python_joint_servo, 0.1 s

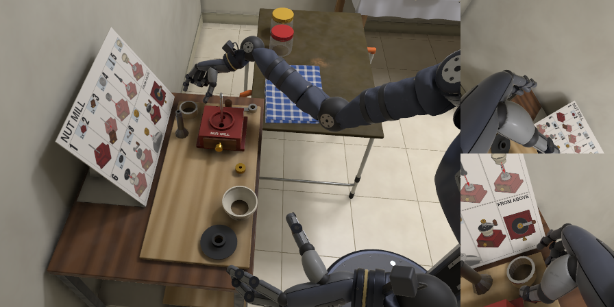R joints 38 22 43 63 31 -68 6, 650 -547 70, 48 53 -71, 74 -67 0, 45, tips 15 6 125, 15 88 125, 6 43 74, -10 40 66, -22 39 59. L joints 34 20 -15 137 23 -84 119, 535 100 362, 54 -84 -9, -79 -54 29, 96, tips 15 12 123, 21 -106 124, 4 -106 125, -13 -107 122, -28 -104 102. Torso joints 710. Base. Camera 598 330 900, -4 -60 -80, -100 7 -1
right.servo_j([0.668, 0.376, 0.748, 1.092, 0.533, -1.180, 0.102])
right.gripper.move(0.045)
right.move_thumb(0.015, 0.006, 0.125)
right.move_index(0.015, 0.088, 0.125)
right.move_middle(0.006, 0.043, 0.074)
right.move_ring(-0.010, 0.040, 0.066)
right.move_little(-0.022, 0.039, 0.059)
left.servo_j([0.601, 0.351, -0.260, 2.385, 0.405, -1.465, 2.080])
left.gripper.move(0.096)
left.move_thumb(0.015, 0.012, 0.123)
left.move_index(0.021, -0.106, 0.124)
left.move_middle(0.004, -0.106, 0.125)
left.move_ring(-0.013, -0.107, 0.122)
left.move_little(-0.028, -0.104, 0.102)
torso.move(0.710)
base.move(0.000, 0.000, 0.000)

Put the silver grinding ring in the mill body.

right.servo_j([0.666, 0.362, 0.745, 1.071, 0.527, -1.140, 0.096])
right.move_thumb(0.015, 0.005, 0.125)
right.move_index(0.015, 0.087, 0.126)
right.move_middle(0.006, 0.043, 0.075)
right.move_little(-0.021, 0.039, 0.060)
